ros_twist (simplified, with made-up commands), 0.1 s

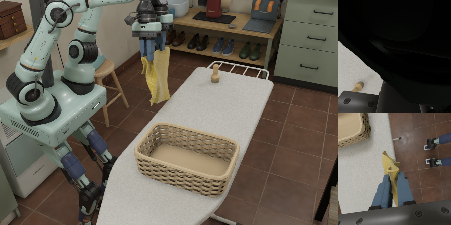R 348 55 1111, 12 -28 -95, -99 -1 -12, 15. L 347 164 1105, 13 -23 -96, -99 -1 -13, 4. Camera 900 -891 1632, -36 73 -58, 90 43 -2

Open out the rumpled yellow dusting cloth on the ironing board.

right_twist: {linear: {x: -0.004, y: -0.001, z: 0.000}, angular: {x: -0.03, y: 0.03, z: -0.04}}
right_gripper: {position: 0.008}
left_twist: {linear: {x: 0.000, y: 0.000, z: 0.000}, angular: {x: 0.00, y: 0.00, z: 0.00}}
left_gripper: {position: 0.000}
